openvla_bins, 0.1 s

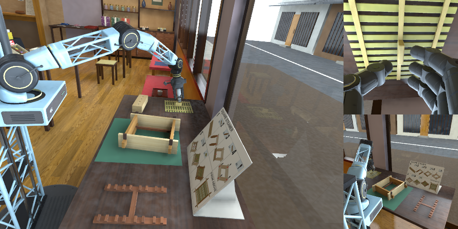R 57 -128 1576, 11 82 55, -4 -55 83, 27, tips 0 -26 176, 30 24 178, 0 24 178, -30 24 178. Camera 663, 9 -89 -45

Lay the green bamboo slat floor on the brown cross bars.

128 128 128 128 128 128 46 128 128 128 128 128 128 128 128 128 128 128 128
